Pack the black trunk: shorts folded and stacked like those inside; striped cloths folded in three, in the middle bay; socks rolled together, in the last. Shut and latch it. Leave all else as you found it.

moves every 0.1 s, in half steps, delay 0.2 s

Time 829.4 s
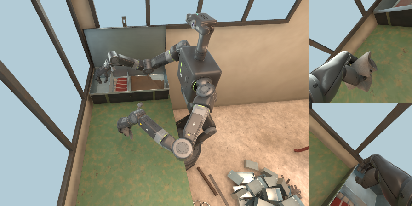C550 R400721486493600498405493470017t515531624i521563625m504563625r487563622l473565610e485714525 L451739393500600500597500476017t516473625i521441627m504443626r487449622l472448609e534689334

L496474415
L495474409e533472481
L495476407
L493480403
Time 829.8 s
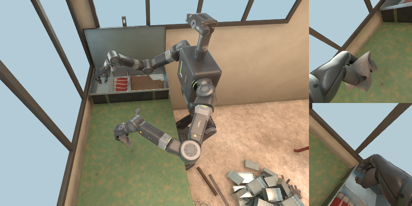C550 R400721486493600498405493470017t515531624i521563625m504563625r487563622l473565610e485714525 L450733376500600500597500476017t516473625i521441627m504443626r487449622l472448609e541684330

L493484400
L493486393
L493490393
L495492409
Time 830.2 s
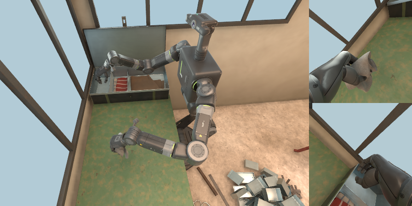C550 R400720486493600498405493470017t515531624i521563625m504563625r487563622l473565610e485714525 L448729356500600500597500476017t516473625i521441627m504443626r487449622l472448609e546681327

L497496436
L499496466
L500496490
hold
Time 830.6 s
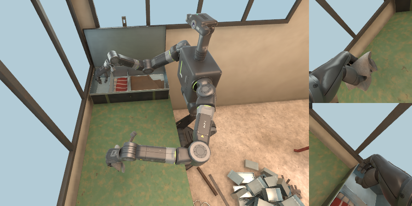C550 R400720486493600498405493470017t515531624i521563625m504563625r487563622l473565610e485714525 L447728337500600500597500476017t516473625i521441627m504443626r487449622l472448609e547680327

hold
hold
hold
hold
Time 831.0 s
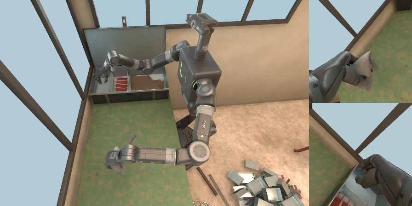C550 R400721486493600498405493470017t515531624i521563625m504563625r487563622l473565610e485714525 L447728335500600500597500476017t516473625i521441627m504443626r487449622l472448609e547680327

L502498504
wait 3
B498499500
B490496501
B479491502
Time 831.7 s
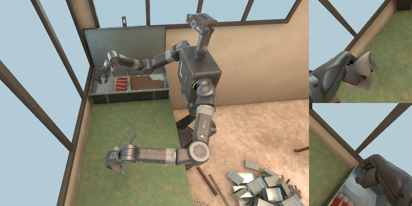C550 R400721486493600498405493470017t515531624i521563625m504563625r487563622l473565610e485714525 L447728335500600500597500476017t516473625i521441627m504443626r487449622l472448609e547680327

B468486502
B458481503
L508490509 B450478503
B443475504
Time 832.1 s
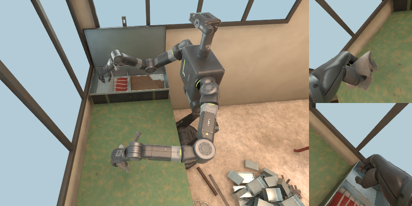C550 R408721490494600498405493470017t515531624i521563625m504563625r487563622l473565610e492714530 L456728340500600500597500476017t516473625i521441627m504443626r487449622l472448609e555680331

B439473504
B437472505
B437472505
B439473504
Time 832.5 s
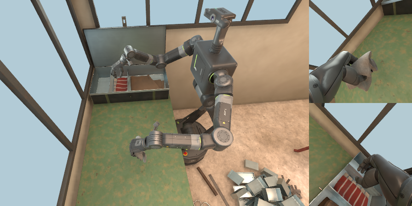C550 R430720503493600498405493468017t515531624i521563625m504563625r487563622l473565610e512714542 L479728354500600500597500477017t516473625i521441627m504443626r487449622l472448609e577680345

B442475504
B449478504
B456481503
B465485502
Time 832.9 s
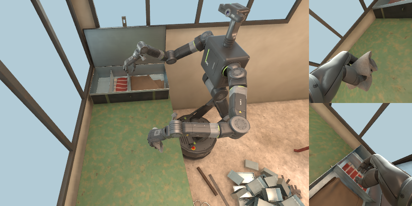C550 R452720517493600498406493467017t515531624i521563625m504563625r487563622l473565610e534714556 L503728368500600500598500479017t516473625i521441627m504443626r487449622l472448609e601680360

B476490502
B488494501
hold
hold
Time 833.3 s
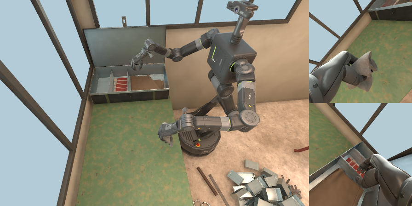C550 R464720524493600498406493467017t515531624i521563625m504563625r487563622l473565610e547714565 L517727375500600500598500479017t516473625i521441627m504443626r487449622l472448609e615680369

hold
hold
hold
hold
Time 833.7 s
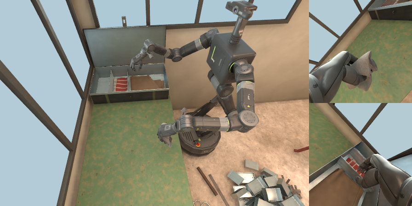C550 R463721523494600498406493467017t515531624i521563625m504563625r487563622l473565610e547714566 L515729375500600500598500479017t516473625i521441627m504443626r487449622l472448609e616680370

hold
hold
hold
hold
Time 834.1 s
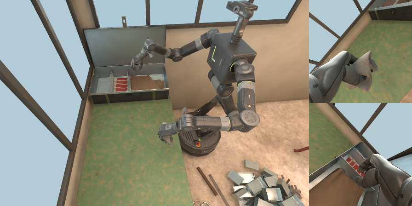C550 R464720524493600498406493467017t515531624i521563625m504563625r487563622l473565610e548714566 L516728375500600500598500479017t516473625i521441627m504443626r487449622l472448609e616680370

hold
hold
R508498499497498508500
R515498494495498516500
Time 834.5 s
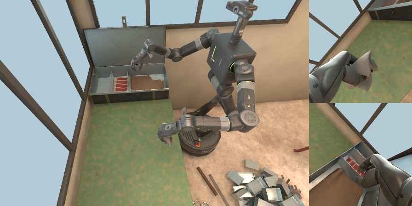C550 R464720523493600498406493467017t515531624i521563625m504563625r487563622l473565610e548714566 L516728375500600500598500479017t516473625i521441627m504443626r487449622l472448609e616680370

R526496493493496528500
R536494493491494534500
R547494496490494538500
R554494500490494538500
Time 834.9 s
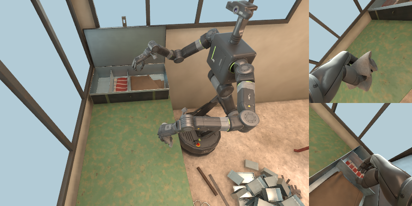C550 R467720522480598494409479465017t515531624i521563625m504563625r487563622l473565610e552719568 L516728375500600500598500479017t516473625i521441627m504443626r487449622l472448609e616680370

R562492503490494538500
R571496508489496537500
R586516517489498537500
R596540528490500535500
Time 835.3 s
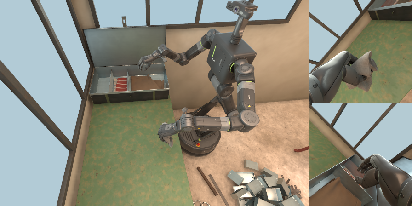C550 R477718521455588486420453464017t515531624i521563625m504563625r487563622l473565610e566731575 L516728375500600500598500479017t516473625i521441627m504443626r487449622l472448609e616680370

R596562533493500528500
R590574531495498522500
R589574530498498519500
R593570528499498517500
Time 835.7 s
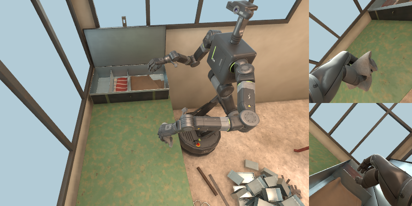C550 R495726526436575481433434467017t515531624i521563625m504563625r487563622l473565610e594743583 L516728375500600500598500479017t516473625i521441627m504443626r487449622l472448609e616680370

R593564528500498513500
R587560529502500507500
R556538519
R522514507
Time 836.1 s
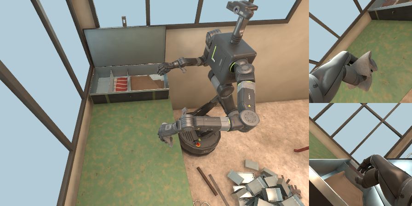C550 R514740531429567479441427466017t515531624i521563625m504563625r487563622l473565610e624744588 L516728375500600500598500479017t516473625i521441627m504443626r487449622l472448609e616680370

R499502502
hold
hold
hold
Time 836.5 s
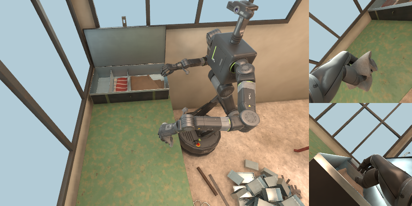C550 R519744532428567480441427466017t515531624i521563625m504563625r487563622l473565610e634742588 L516728375500600500598500479017t516473625i521441627m504443626r487449622l472448609e616680370

hold
R498500503
R496502505
hold
